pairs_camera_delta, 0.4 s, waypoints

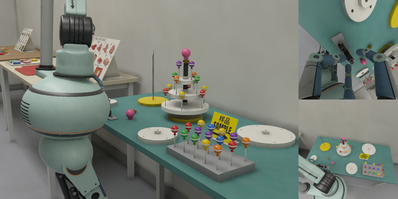R -271 -27 1799, 47 88 4, 81 -41 -42, 36, tips 0 -14 133, 27 16 146, -27 16 146. Base. Camera 499, 0 -97 -24

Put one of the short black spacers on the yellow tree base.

position x=-2 y=+56 z=+6 rotation rx=-0.1 ry=+0.6 rz=+0.1 grip=+1 thumb thumb_x=+0 thumb_y=+0 thumb_z=+0 index index_x=+1 index_y=-1 index_z=+0 middle middle_x=-1 middle_y=-1 middle_z=+0
